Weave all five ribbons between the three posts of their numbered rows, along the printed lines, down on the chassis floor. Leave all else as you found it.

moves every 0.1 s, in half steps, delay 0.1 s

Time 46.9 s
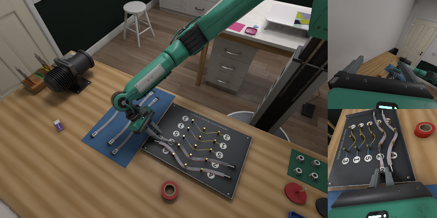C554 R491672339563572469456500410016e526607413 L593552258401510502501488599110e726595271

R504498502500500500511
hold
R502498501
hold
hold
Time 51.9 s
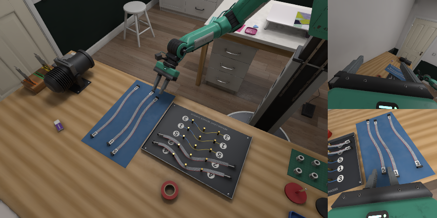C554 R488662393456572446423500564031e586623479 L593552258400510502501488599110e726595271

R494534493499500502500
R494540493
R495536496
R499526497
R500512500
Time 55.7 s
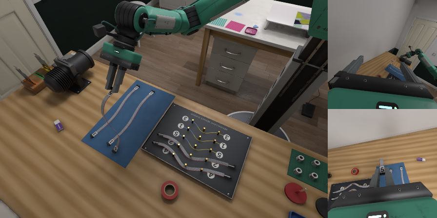C554 R457600340466571439413500549016e524602441 L593552258401510502501488599110e726595271

R519454491500490500500
R531460494499488502500
R541470496500486500500
R548476495498482499500
R554482496498478499500
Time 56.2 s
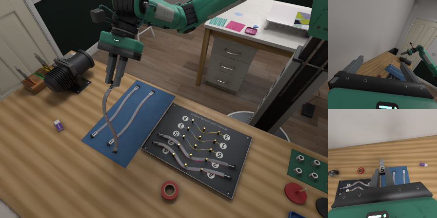C554 R464590338473571435408500539016e521599441 L593552258401510502501488599110e726595271

R563488496500474500500e505506502
R571494492500472500500
R577496490500470500500
R577496490500468500500
R579496489500468500500
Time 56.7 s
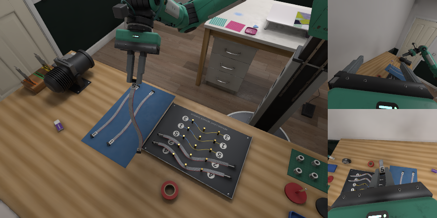C554 R480588336488571431402500518016e523600443 L593552258401510502501488599110e726595271

R580498488500468500500e504510491
R580498488501468498500e504510486
R581498486501468498500e503508484
R579498485500468500500
R579498485498468499500
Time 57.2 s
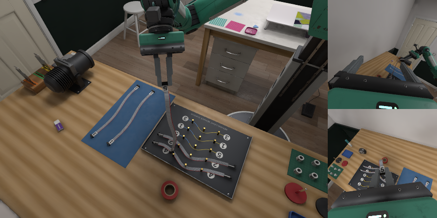C554 R503588332511571431401500485016e524602441 L593552258401510502501488599110e726595271

R580496483498468499500
R581496481500468500500
R581498481500468500500e499508462
R581498481500468500500e502512457
R581498480500468500500
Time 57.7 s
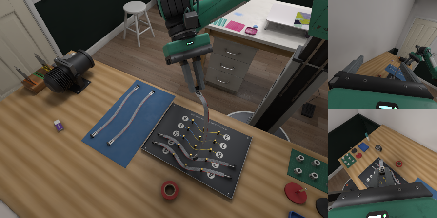C554 R525588328531571437410500456016e524604434 L593552258401510502501488599110e726595271

R578500478500470500500
R574502481500472500500
R567506482500474500500
R559510485500476500500
R551514488501480498500e513516466
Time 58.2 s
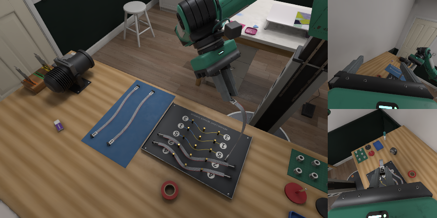C554 R545589322546572448425500434016e525606424 L593552258400510502501488599110e726595271

R544514489498484499500
R537512490500488500500
R527510493500490500500
R520508496500492500500
R512506499
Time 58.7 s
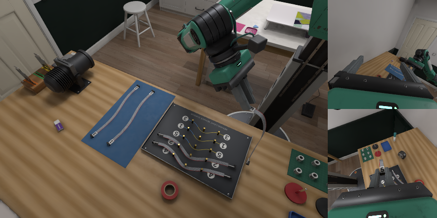C554 R554593319553571454434500425016e527608419 L593552258400510502501488599110e726595271

hold
R503500503
hold
hold
hold
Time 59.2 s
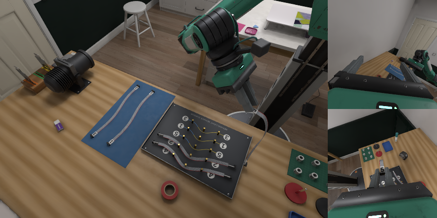C554 R555594319553571455435500424016e528609419 L593552258400510502501488599110e726595271

hold
hold
hold
hold
hold
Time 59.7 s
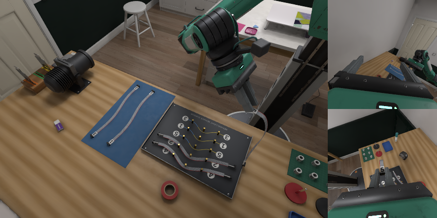C554 R555594319553571455435500424016e528609419 L593552258400510502501488599110e726595271

hold
hold
hold
hold
hold
R501504503499498497500
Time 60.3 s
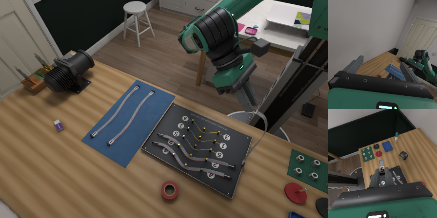C554 R555594319553571455435500424016e528609419 L593552258400510502501488599110e726595271

R499514502497496497500
R495524506495494496500
R491528511495492496500
R482532520495492496500
R471530526497494497500
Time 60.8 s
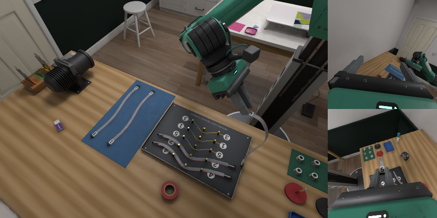C554 R554599320558568455439500421016e529611422 L593552258400510502501488599110e726595271

R459524538499496497500e502500534
R448516547e497494540
R441514554502500501500e492486547
R438516555503500503500e492484547
R443524553501502503500
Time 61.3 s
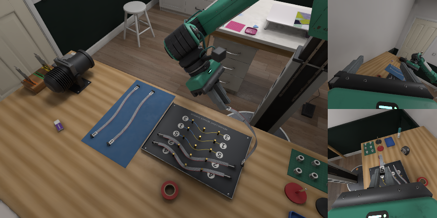C554 R539606332560567457441500419016e529609437 L593552258401510503501488599110e726595271

R448532547500504500500
R453540540
R458548536
R459552532
R461554529503498503500e507502510
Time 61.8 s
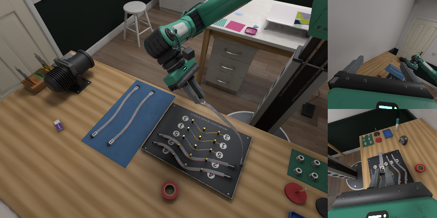C554 R525617343559567455440500420016e531608448 L593552258401510502501488599110e726595271

R459554528506494507500
R458552525507492510500
R460546521505494509500
R464538517506498507500
R471530507
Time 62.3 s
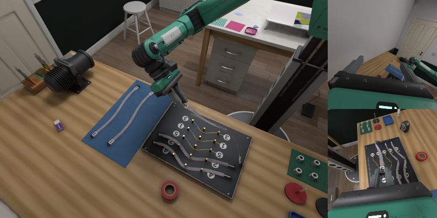C554 R513631349557572461444500417016e530606449 L593552258401510502501488599110e726595271

R477522496501504503500
R480514482500506500500
R477506468498506499500
R474502451500506500500
R472500439499506502500e489506432
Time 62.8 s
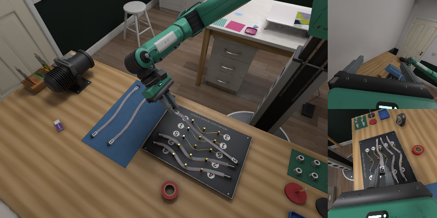C554 R506636344555573459441500420016e528607441 L593552258401510502501488599110e726595271

R472500435e490504423
R475504438501502503500e488498424
R480512452501500503500
R484522467499498502500
R492534490498494499500
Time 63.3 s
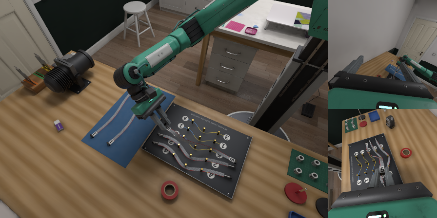C554 R499638329554573459439500421016e526607426 L593553258401510502501488599110e726595271

R500542511499494497500
R508544530497494497500
R513540543495496496500
R518532552495498496500
R523522556496500494500
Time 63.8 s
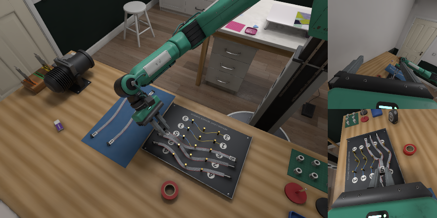C554 R499649333558571460443500418016e527609426 L593552258401510502501488599110e726595271

R527514558496504494500e524518554
R527512556496506494500
R525514551497506497500
R522518543498504499500
R519528535502504501500
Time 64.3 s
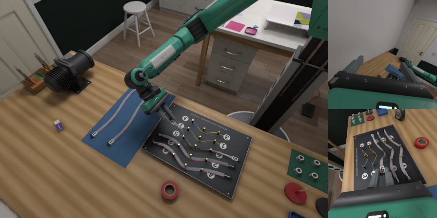C554 R505655348559567455440500420016e533612442 L593552258401510502501488599110e726595271

R513534525505506504500
R508538517506506507500
R503540512504506506500
R499540508503508503500
R495538506503510503500e514514493
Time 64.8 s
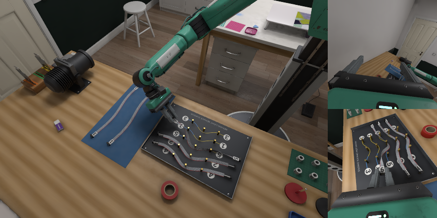C554 R507666354554570454436500424016e538614450 L593552258401510502501488599110e726595271

R494532504
R490524502500502500500
R486512498500498500500
R485502495500492500500
R482498492500486500500
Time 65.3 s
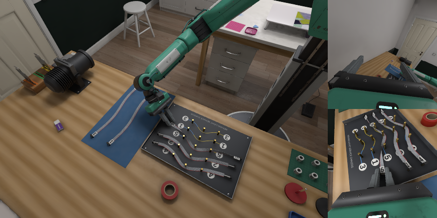C554 R504672354553571453434500425016e538615445 L593552258401510502501488599110e726595271

R481498489500482500500
R483496488501480503500
R483496488501478503500
R484496486500480500500
R486496487500482500500
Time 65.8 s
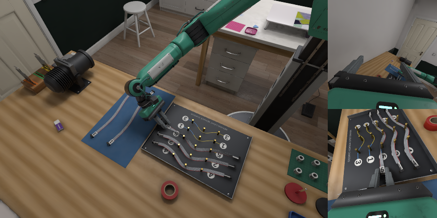C554 R499672351560571464448500414016e531612432 L593552258401510502501488599110e726595271

R492498490500486500500
R496498494500492500500
hold
R502496501
hold
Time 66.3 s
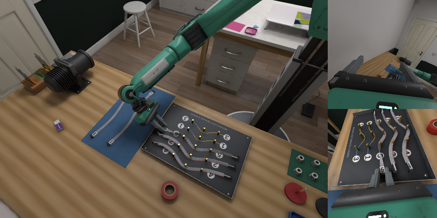C554 R497673349563571469456500410016e529611427 L593552258401510502501488599110e726595271

hold
hold
hold
hold
hold
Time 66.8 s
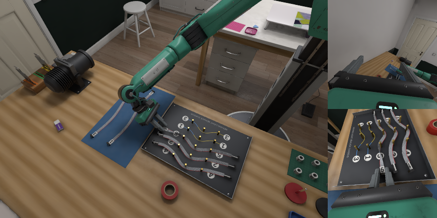C554 R497672349563571469456500410016e529611427 L593552258401510502501488599110e726595271

hold
R502498501499498502511
hold
R502498501500500500500
hold
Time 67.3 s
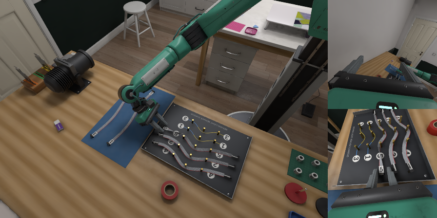C554 R497672349563571469456499410027e529610426 L593552258401510502501488599110e726595271

hold
hold
hold
hold
hold
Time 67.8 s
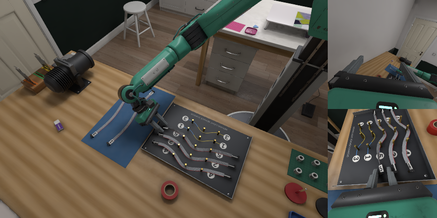C554 R497673349563571469456500410027e529610426 L593552258401510502501488599110e726595271

hold
hold
hold
hold
R504486502500500500504
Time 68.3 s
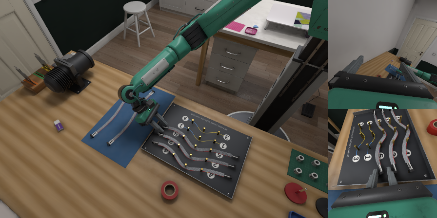C554 R497673349563571469456500410027e529610426 L593552258401510502501488599110e726595271

R503472503500502500500
R500454509500508500500
R499442517500516500500
R497450527500526500500e510500561
R496468533500534500500e521506566
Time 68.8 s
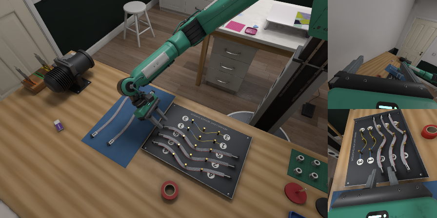C554 R496662351560572464449500414031e529609438 L593552258401510503501488599110e726595271

R494482537500536500500e524506568
R494488539500538500500e527504567
R494490537498538499500
R493490536498538499500
R492492538500536500500
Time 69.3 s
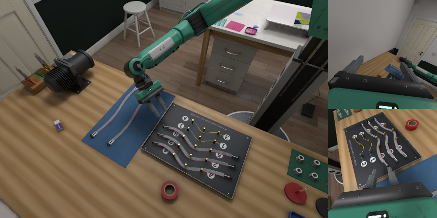C554 R494658361544571445422500437031e537610457 L593552258401510503501488599110e726595271

R494492539500536500500
R493492541500536500500
R493492541499536502500e541504549
R494494539499536502500e546506545
R495494541500538500500e545504542
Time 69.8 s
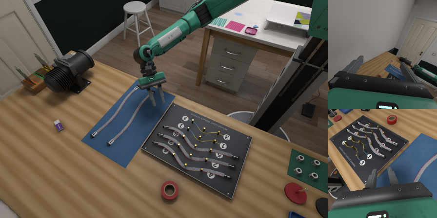C554 R491656371525572435407500464031e545610470 L593552258401510503501488599110e726595271

R493494541500538500500e544502539
R493496541500536500500e544504535
R490494542500536500500e543504530
R492494542502536501500e545504527
R492496542502538501500
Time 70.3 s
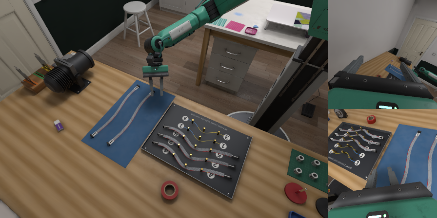C554 R488655383498572430400500503031e561611483 L593552258401510503501488599110e726595271

R492498542500538500500
R492496542500536500500
R494498543500536500500
R492502542500538500500
R492506542500538500500
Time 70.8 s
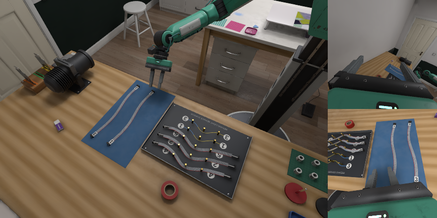C554 R485655394477572435406500534031e571612488 L593552258401510502501488599110e726595271

R490516542500536500500
R492526538502532501500
R494528524502520501500
R497526507500510500500
R497514501
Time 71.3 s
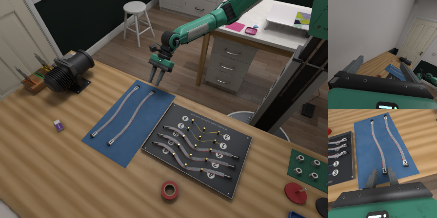C554 R483660404459572445420501560031e582617486 L593552258401510502501488599110e725595271

hold
hold
hold
R501508498
R498520495499502502500
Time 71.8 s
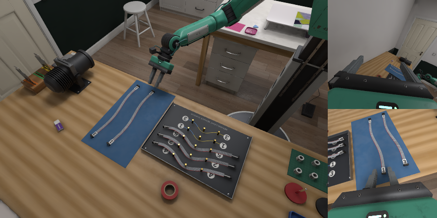C554 R482663404458572445421501561031e583618485 L593552258400510502501488599110e725595271

R496532494
R494540493499502502500
R495536496
R499524497
R503510499
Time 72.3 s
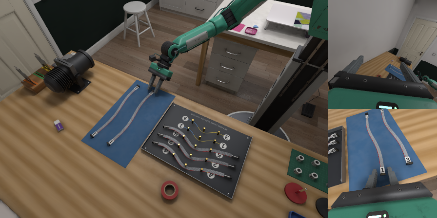C554 R480672402456572445422500563031e583621481 L593552258401510502501488599110e726595271

R502502501
hold
hold
R502500501500500500469
hold
hold
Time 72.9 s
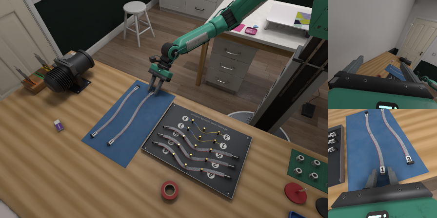C554 R480673402456571445422500563016e583622481 L593552258401510502501488599110e725595271

hold
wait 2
R500478500
R498454499501498498500e490494507
R499440497500496500500
R498434495500496500500
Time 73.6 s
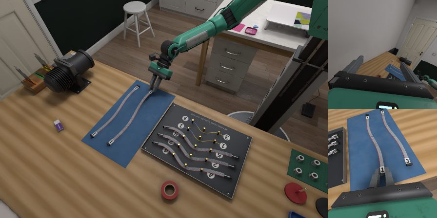C554 R480666402457572445421500562016e582620482 L593552258401510502501488599110e725595271

R496428494500496500500
R495422491500496500500
R490412483499496502500
R485404474500494500500
R482402468
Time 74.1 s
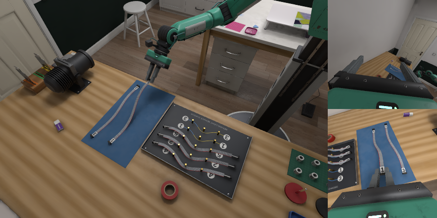C554 R479648399459572444419500559016e576616485 L593552258400510502501488599110e725595271

R478404462498496499500
R474412455497496501500
R470416449499496502500
R468426444500496500500
R464432438500496500500
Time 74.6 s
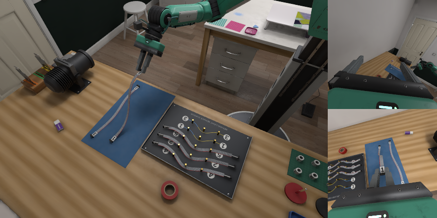C554 R471622386462572442417500555016e553608480 L593552258401510502501488599110e725595271

R460442432499496502500
R460452427497496501500
R457460424497496501500e427474439
R454468422499496502500e431476430
R459470429500496500500e441478432
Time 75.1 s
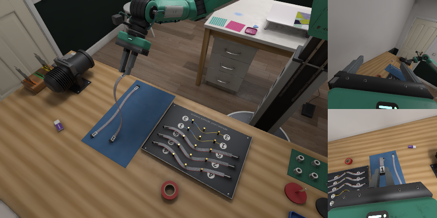C554 R459609365464571440415500552016e532600465 L593552258401510502501488599110e726595271

R468468440500496500500
R477464453
R484462462499498502500
R496456474499496502500
R507452484497494501500
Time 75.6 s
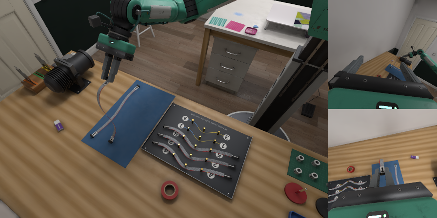C554 R452601352465572439413500550016e523596454 L593552258401510502501488599110e726595271

R520454489498492499500
R531460494500490500500
R541468496500486500500
R550476496500482500500
R559484496500480500500e504504506
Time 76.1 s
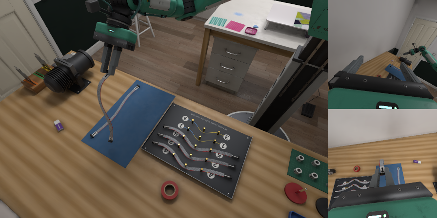C554 R459590349472571436409500540016e520592454 L593552258401510502501488599110e726595271

R566488495500478500500e506508505
R571494492500474500500
R577494490500472500500
R581496490500470500500
R581496490498470499500
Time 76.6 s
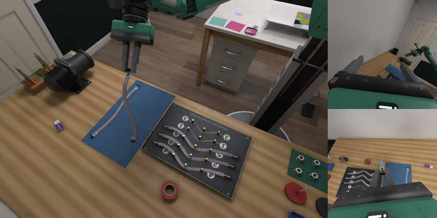C554 R477588347487571431402500518016e523593457 L593552258401510502501488599110e726595271

R581498490499470497500e506510496
R582498488500470500500e504510491
R581498486500470500500e501508492
R583498487500470500500e499506488
R584498485500470500500e498506486
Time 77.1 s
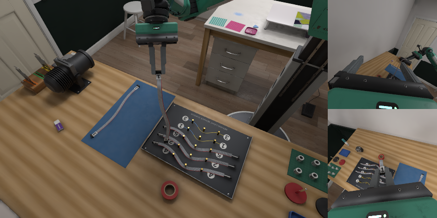C554 R499588344507571430400500490016e524595457 L593552258401510502501488599110e726595271

R582496484500470500500e497506481
R582496484500470500500
R582498484501472498500
R582498482501472498500
R583498480500470500500
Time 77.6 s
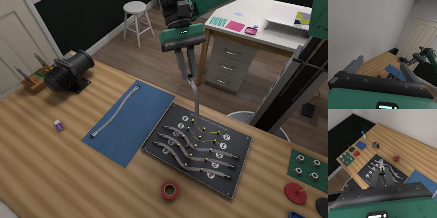C554 R519588340524572434406500466016e524597453 L593552258401510502501488599110e726595271

R583498480498470499500
R581498480500470500500e497518453
R581498480500472500500
R577502480500474500500
R569506483500476500500
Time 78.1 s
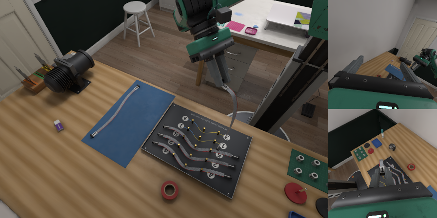C554 R541588334541572443419500442016e522600443 L593552258401510502501488599110e726595271

R561510486500478500500
R553512489500482500500
R544514489500486500500
R537514490500488500500
R527510493500490500500
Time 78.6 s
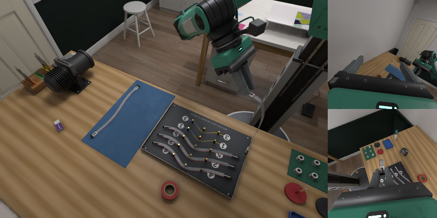C554 R557592330550572452431500427016e523603433 L593552258400510502501488599110e726595271

R519508497
R513506499500496500500
hold
hold
hold
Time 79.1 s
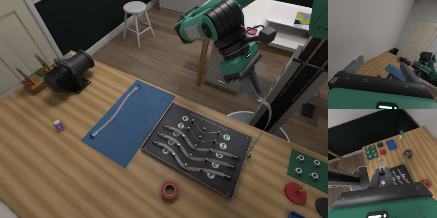C554 R561594329553572455436500423016e524605430 L593552258400510502501488599110e726595271

hold
hold
hold
hold
hold
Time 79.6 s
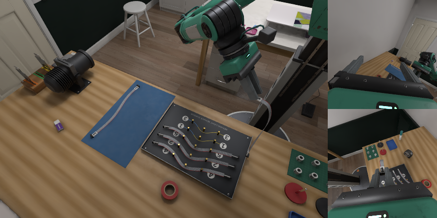C554 R561594329553572455436500423016e524605431 L593552258401510502501488599110e726595271

hold
hold
hold
hold
hold
